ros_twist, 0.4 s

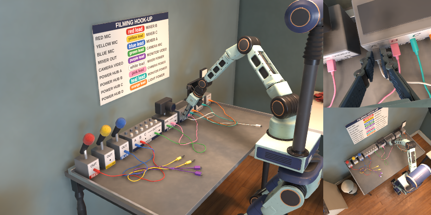R 673 -119 59, 50 0 -87, 0 -100 0, 16. Base. Camera -370 1453 899, 57 -73 -39, -79 -61 -3

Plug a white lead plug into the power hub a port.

twist: {linear: {x: -0.001, y: 0.000, z: 0.002}, angular: {x: 0.00, y: 0.00, z: 0.00}}
gripper: {position: 0.034}
cmd_vel: {linear: {x: 0.000, y: 0.000}, angular: {z: 0.000}}
